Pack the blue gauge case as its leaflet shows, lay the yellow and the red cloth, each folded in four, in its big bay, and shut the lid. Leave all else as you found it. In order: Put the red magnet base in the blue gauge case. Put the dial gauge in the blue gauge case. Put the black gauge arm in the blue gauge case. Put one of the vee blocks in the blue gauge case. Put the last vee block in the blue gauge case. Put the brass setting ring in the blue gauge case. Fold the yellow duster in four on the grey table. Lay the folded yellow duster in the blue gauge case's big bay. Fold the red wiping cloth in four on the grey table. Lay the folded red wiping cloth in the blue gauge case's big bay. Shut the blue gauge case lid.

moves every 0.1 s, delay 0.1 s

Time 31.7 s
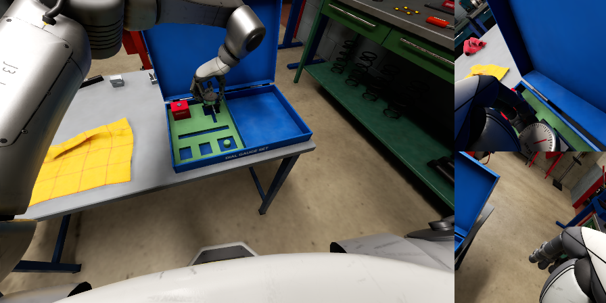C554 R607512351500600500486500599104t509490633i525612635m507613635r489613631e645507262 L486594378499600501600501503049t513483634i526418636m507419635r489454560e450518325 E492554

Lt502470493
Lt502470493
Lt502470493
L499499499t502470493
L499500499t502470493
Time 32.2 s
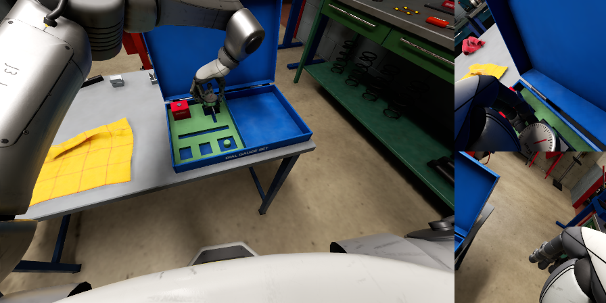C554 R607512351500600500486500599104t509490633i525612635m507613635r489613631e645507262 L486595378500600501600500503049t513483634i526418636m507419635r489454560e450518325 E492554

L499501498t502470493
L499503498t502470493
L498504499t502470493
L498504499501500500500t502470493
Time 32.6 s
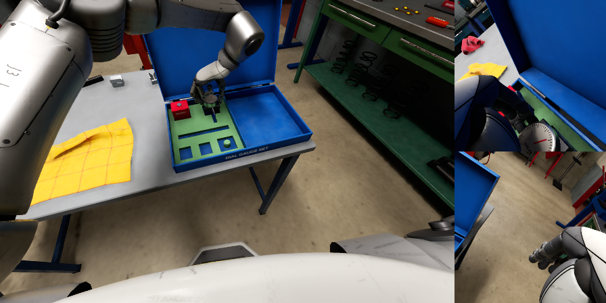C554 R607512351500600500486500599104t509490633i525612635m507613635r489613631e645507262 L486596378500600501600500503049t513483634i526418636m507419635r489454560e450519326 E492554

L499504499t502470493
L499504498t502470493
L498504498t502470493
L498504499t502470493
